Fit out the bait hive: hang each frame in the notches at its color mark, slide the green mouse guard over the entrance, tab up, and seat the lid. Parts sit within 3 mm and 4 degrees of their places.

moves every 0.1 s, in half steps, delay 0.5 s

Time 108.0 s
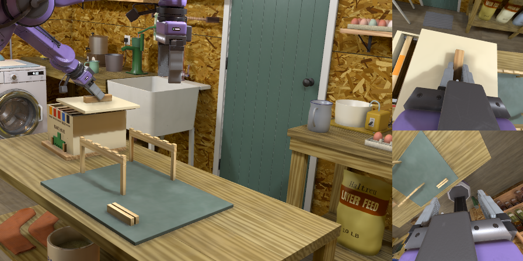C515 R486544521500600500529500404094e420502469 L410593698553571545565500424023e337508617

hold
L495494504
hold
hold
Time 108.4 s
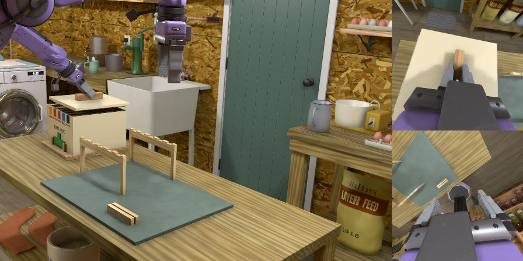C515 R486544521500600500529500404094e420502469 L399594713554571545564500423023e335515622

hold
hold
hold
L499494496
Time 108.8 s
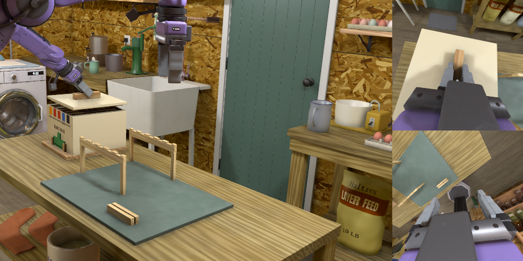C515 R486544521500600500529500404094e420502469 L396594717554571545564500423023e336517623

hold
L499494496
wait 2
L499500498502502499500
L499506498504502499500
L499512498506500498500e499506504
L499516498506500500500
L499516498
L498512494504500501500
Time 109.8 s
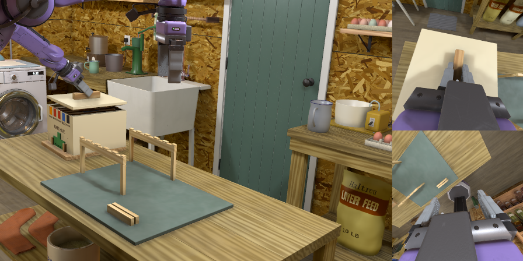C515 R486544521500600500529500404094e420502469 L396594716554571545564500423023e336517623

L498510492502500499500e502500501
L498506492
L498506494498500499500
L499506498496500499500
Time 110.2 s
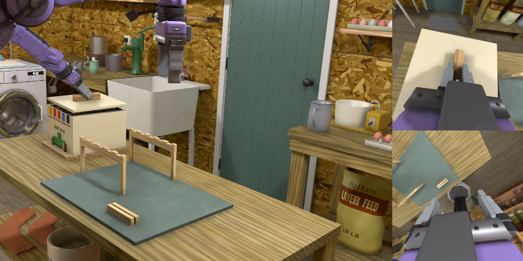C515 R486544521500600500529500404094e420502469 L396597716554570547564502423023e335518623

L500508500494500500500
L500510500494500500500
L500510500496500501500
L500508500
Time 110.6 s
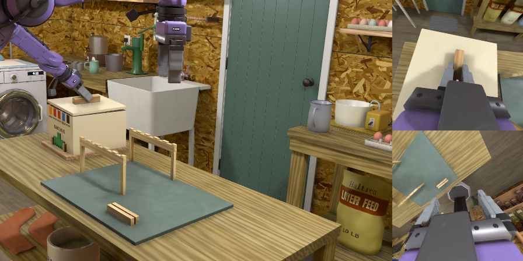C515 R486544521500600500529500404094e421502469 L396599716554569548564503423023e335518624

hold
L499506498
hold
hold
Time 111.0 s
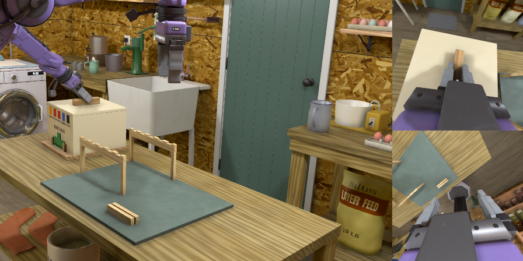C515 R486544521500600500529500404094e420502469 L396601716554571545564500423023e337519624

L499502498
L501500498498500501523
hold
hold
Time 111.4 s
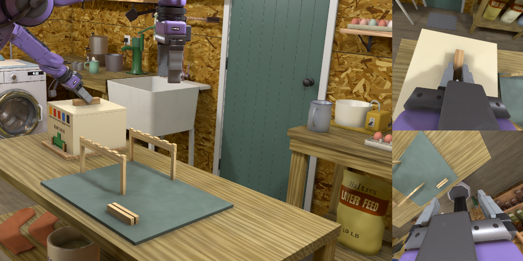C515 R485544521500600500529500404094e420502469 L396601716554571545564500423023e337520625

hold
L498496499
L498486499
L495474497
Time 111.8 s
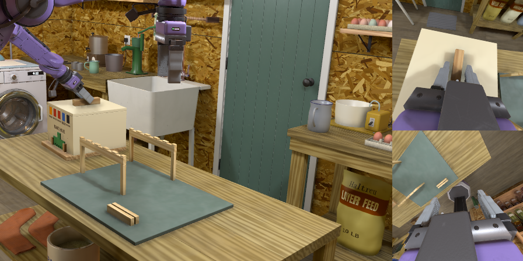C515 R486544521500600500529500404094e420502469 L396601716554571545564500423046e337520625

L489452491e504460478
L477432479e505440465
L465418471e505426453
L458414462e503424445
L459430466e503436451
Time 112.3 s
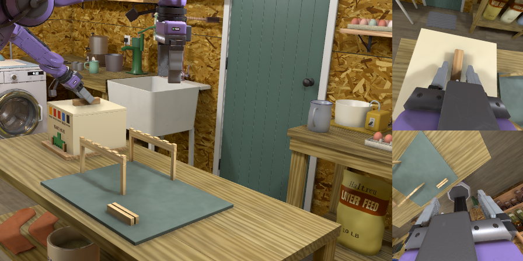C515 R486544521500600500529500404094e420502469 L396600716554571545564500423046e338520624

L467450472e502454462
L479472485
hold
hold
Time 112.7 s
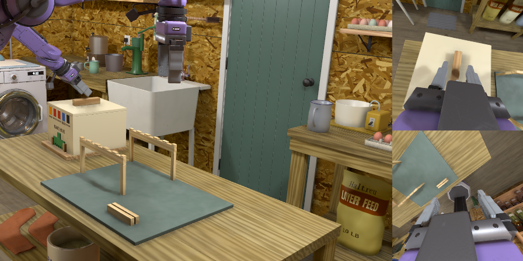C515 R486544521500600500529500404094e420502469 L393592714554571545564500423046e338512620

hold
hold
hold
hold
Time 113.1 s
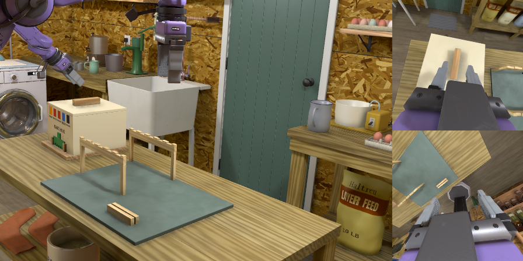C515 R485544521500600500529500404094e420502469 L388582709554571545564500423046e338503613

hold
hold
hold
hold
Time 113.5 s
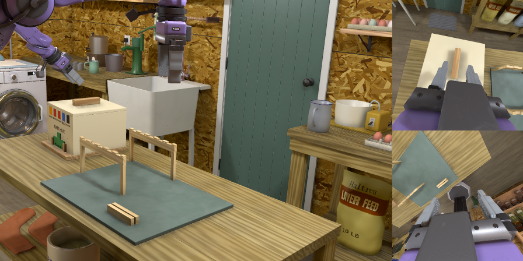C515 R486544521500600500529500404094e420502469 L387582709554571545564500423046e338503613

hold
hold
hold
hold
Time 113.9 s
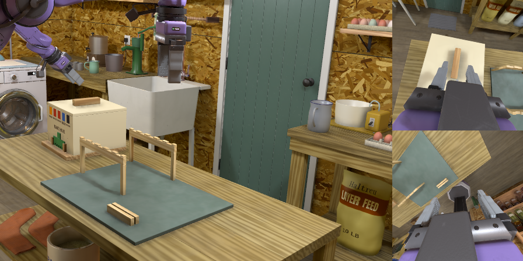C515 R486544521500600500529500404094e420502469 L387582709554571545564500423046e338503613

hold
hold
hold
hold
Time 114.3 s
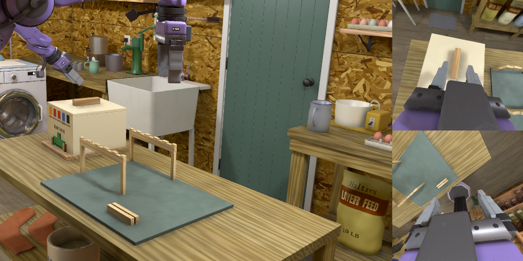C515 R486544521500600500529500404094e420502469 L387582709554571545564500423046e338503613

done
